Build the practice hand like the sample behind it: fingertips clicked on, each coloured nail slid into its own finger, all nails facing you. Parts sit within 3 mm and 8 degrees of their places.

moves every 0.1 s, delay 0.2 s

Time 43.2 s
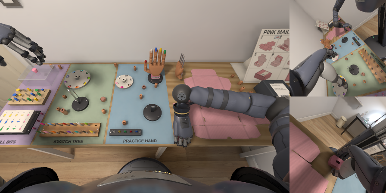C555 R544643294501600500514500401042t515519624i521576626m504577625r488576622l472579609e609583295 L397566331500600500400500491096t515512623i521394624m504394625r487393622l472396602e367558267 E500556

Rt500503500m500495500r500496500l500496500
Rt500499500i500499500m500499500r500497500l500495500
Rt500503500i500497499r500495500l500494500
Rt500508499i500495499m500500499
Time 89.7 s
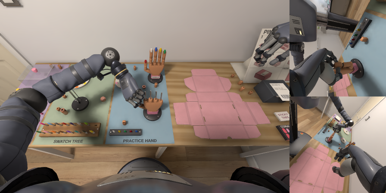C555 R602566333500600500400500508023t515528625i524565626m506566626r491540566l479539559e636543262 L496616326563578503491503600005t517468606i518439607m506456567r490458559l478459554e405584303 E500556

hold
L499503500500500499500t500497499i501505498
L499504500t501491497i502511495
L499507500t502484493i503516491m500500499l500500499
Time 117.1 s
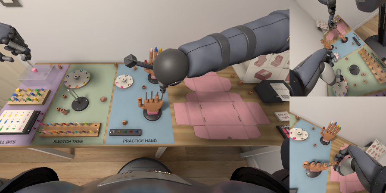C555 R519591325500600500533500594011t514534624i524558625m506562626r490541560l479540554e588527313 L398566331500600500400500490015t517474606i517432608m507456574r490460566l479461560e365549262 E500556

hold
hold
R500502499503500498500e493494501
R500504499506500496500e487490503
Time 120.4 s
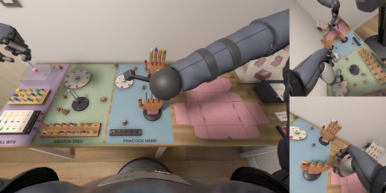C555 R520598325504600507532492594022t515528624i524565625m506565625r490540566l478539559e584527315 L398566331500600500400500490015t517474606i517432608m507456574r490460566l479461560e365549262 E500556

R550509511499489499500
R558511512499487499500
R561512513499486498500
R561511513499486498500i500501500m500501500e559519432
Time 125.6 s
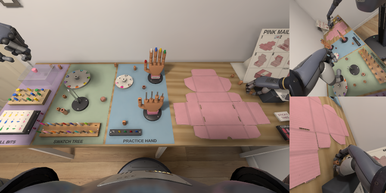C555 R657643357511599511428500570011t515534624i524560626m506561625r490540563l479539557e627569279 L398566331500600500400500490015t517474606i517432608m507456574r490460566l479461560e365549262 E500556

R500499500
R500493500
R500485500r499501499l500501499
R500475499
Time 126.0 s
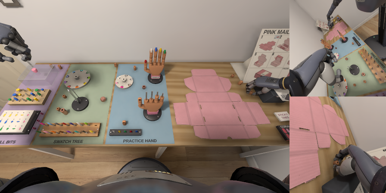C555 R657642357511599511428500570011t515533624i524560626m506560625r490541560l479540555e627568279 L398566331500600500400500490015t517474606i517432608m507456574r490460566l479461560e365549262 E500556

R498468499500499500500
R489467497500495500500
R477471495500489501500
R462476491500482501500
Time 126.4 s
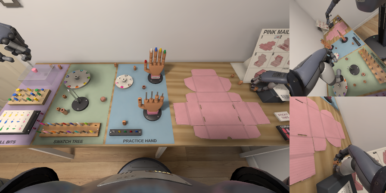C555 R656631357512599512427500569011t515533624i524560626m506560625r490541560l478541554e631563274 L398566331500600500400500490015t517474606i517432608m507456574r490460566l479461560e365549262 E500556

R450480489500476500500
R443482487500472500500e505490489
R440484487499470500500e502491496
R440486486499469501500e500494501
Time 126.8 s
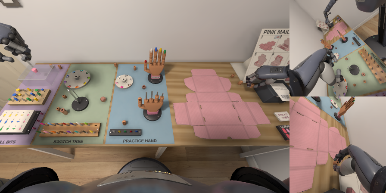C555 R638621353508599515411500545011t515533624i524560626m506560625r490541560l478541554e635557266 L398566331500600500400500490015t517474606i517432608m507456574r490460566l479461560e365549262 E500556

R440486487500469501500
R440486487500470501500
R439486487499470501500
R439485487499470501500
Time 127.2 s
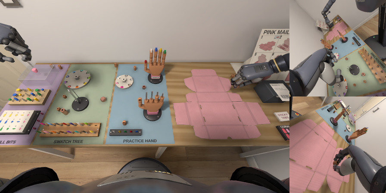C555 R612615347501599516400501501011t515533624i524560626m506560625r490541560l478541554e635554265 L398566331500600500400500490015t517474606i517432608m507456574r490460566l479461560e365549262 E500556

R440485488500470500500e491499523
R440485487500471500500e489497526
R440485487499471501500e486499529
R440486487499471501500e481501535
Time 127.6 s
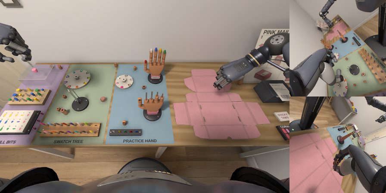C555 R586608341494599515410501457011t515533624i524560626m506560625r490541560l478541554e633555272 L398566331500600500400500490015t517474606i517432608m507456574r490460566l479461560e365549262 E500556

R440486488499471500500e476499539
R440485488500471500500e472497540
R440485487500470500500e467496541
R440485487500470501500e461495542
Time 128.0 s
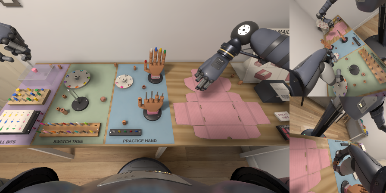C555 R559602335488599510437500422011t515533624i524560626m506560625r490541560l478541554e624554287 L398566331500600500400500490015t517474606i517432608m507456574r490460566l479461560e365549262 E500556

R441486488499471500500
R445486489499473500500
R450488490500476501500
R462492492500482501500
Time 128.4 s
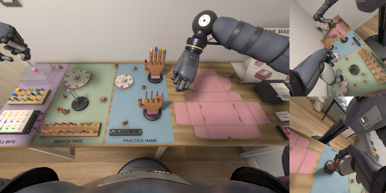C555 R534595329485599504477500403011t515533624i524560626m506560625r490541560l478541554e608551305 L398565331500600500400500490015t517474606i517432608m507456574r490460566l479461560e365549262 E500556

R476497494500489500500e475495513
R489502497500494500500e487499506
R498506499e498501501
R501506500e500503500
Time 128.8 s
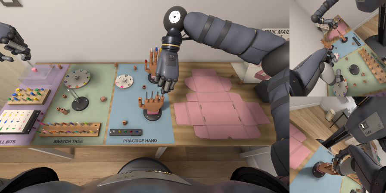C555 R519592326485599500501500400011t515533624i524560626m506560625r490541560l478541554e592550315 L398566331500600500400500490015t517474606i517432608m507456574r490460566l479461560e365549262 E500556

R501503500
hold
hold
hold
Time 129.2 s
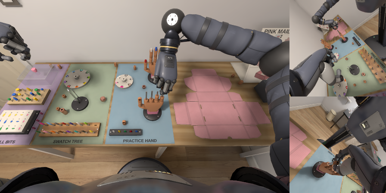C555 R519594326484599500502500400011t515533624i524560626m506560625r490541560l478541554e590551315 L398565331500600500400500490015t517474606i517432608m507456574r490460566l479461560e365549262 E500556

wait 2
R501503500498500500500
R502506500496500500500
R502508500496500499500
R501509500
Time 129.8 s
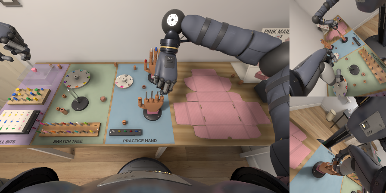C555 R519594326484599499502499400011t515533624i524560626m506560625r490541560l478541554e590551315 L398565331500600500400500490015t517474606i517432608m507456574r490460566l479461560e365549262 E500556

R500513500
R500516500
R500514500
R500510500
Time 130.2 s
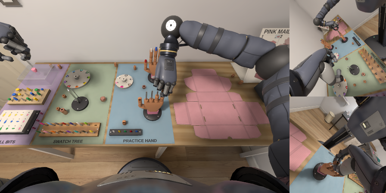C555 R520599326485599495501495400011t515533624i524560626m506560625r490541560l478541554e590554315 L398565331500600500400500490015t517474606i517432608m507456574r490460566l479461560e365549262 E500556

hold
hold
hold
hold
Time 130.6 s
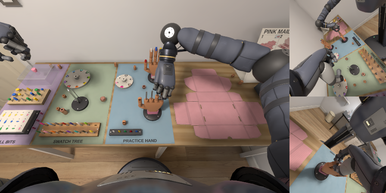C555 R519603326485599495502495400011t515533624i524560626m506560625r490541560l478541554e590557315 L398565331500600500400500490015t517474606i517432608m507456574r490460566l479461560e365549262 E500556

Rt501503499
Rt500501500i500499500m500499500
Rt500499500i500501500m500501500
Rt500498500i500503500m500503500
Rt500497500i500504500m500504500
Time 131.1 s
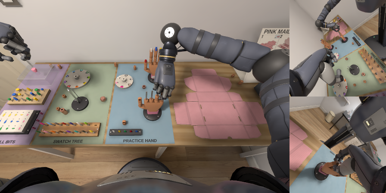C555 R519603326485599495502495400012t515533624i524560626m506560625r490541560l478541554e590557315 L398565331500600500400500490015t517474606i517432608m507456574r490460566l479461560e365549262 E500556

Rt500497500m500504500
Ri500504500r500500502l500500502
Rr500500503l501498503
R500499500i500501499r500501503l501499503
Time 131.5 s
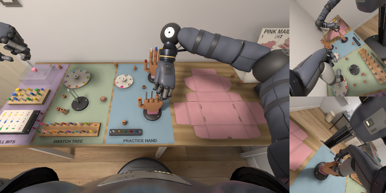C555 R519603326485599495502495400019t515530624i524563626m506564625r490541560l478541554e590557315 L398565331500600500400500490015t517474606i517432608m507456574r490460566l479461560e365549262 E500556

R500493500r500500502l501499503
R501485500r500500502l500500502e501491500
R501482500r500500502e503488499
R503485501500502500500r500500502l500500501
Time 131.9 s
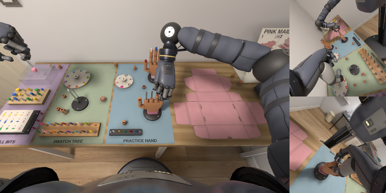C555 R519602326485599495501495400021t514529624i524565625m506565625r490542563l479540557e590556315 L398565331500600500400500490015t517474606i517432608m507456574r490460566l479461560e365549262 E500556

R513493505500507500500
R526499510500514500500t501499500m500501500r500499501
R542505516500522500500
R554509520501529500500i500501500e546502470
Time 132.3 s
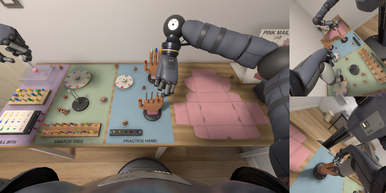C555 R522597327485599496497496400021t514529624i524565625m506565625r490541565l478540559e593554314 L398567331500600500400500490015t517474606i517432608m507456574r490460566l479461560e365549262 E500556

R560510522501533500500t500499500e547501464
R561510523500535500500e542501463
R560510524500536500500e536502463
R559510524501536499500i500501500m500501500e530502465
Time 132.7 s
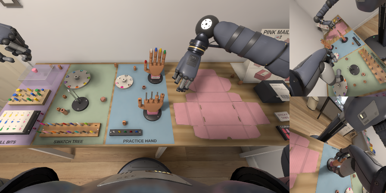C555 R543600335485599503458496410023t515528624i524566625m506566625r490540566l478540559e611555302 L398566331500600500400500490015t517474606i517432608m507456574r490460566l479461560e365549261 E500556

R560510524501536499500e525498468
R560511525501536499500
R558510526501536499500
R556511526500536499500t500499500
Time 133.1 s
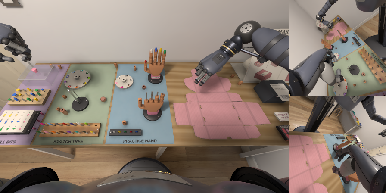C555 R570605346489599510417497445024t515527624i524567625m506567625r490540566l478540559e624554287 L398566331500600500400500490015t517474606i517432608m507456574r490460566l479461560e365549262 E500556

R553511527500537499500
R550511527501537499500
R547511527501536499500e504499492
R544512527501536499500e502499497
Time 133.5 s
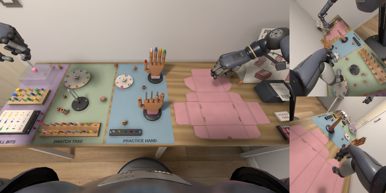C555 R597610360498599514400498505025t515527624i524567625m506567625r490540566l478540559e630556278 L398565331500600500400500490015t517474606i517432608m507456574r490460566l479461560e365549262 E500556

R540511527500537499500e500501499
R537511526500537499500e499501502
R534510527500537499500e497500505
R532511527500537499500e495499510
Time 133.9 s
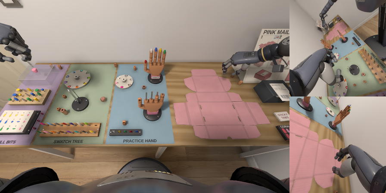C555 R615615370506599513414499551025t515527624i524567625m506567625r490540566l478540559e630556277 L398566331500600500400500490015t517474606i517432608m507456574r490460566l479461560e365549262 E500556

R532511528500536499500e492499514
R533511528500536498500
R532515527500535498500
R529519526501531499500
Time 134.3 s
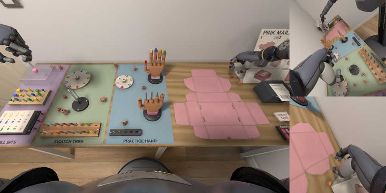C555 R631619381512599507454500589025t515527624i524567625m506567625r490540566l478540559e628556281 L398566331500600500400500490015t517474606i517432608m507456574r490460566l479461560e365549262 E500556

R519525518501520499500
R507528509500510499500
R501524504
R500518501l500499501
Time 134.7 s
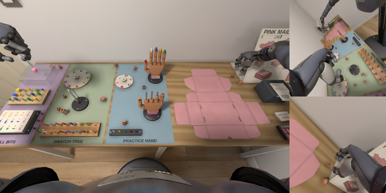C555 R644627390515599501496500600025t515527624i524567625m506567625r490540566l478540559e620559292 L398566331500600501400500490015t517474606i517432608m507456574r490460566l479461560e365549262 E500556

R499511500
R499506500
hold
hold
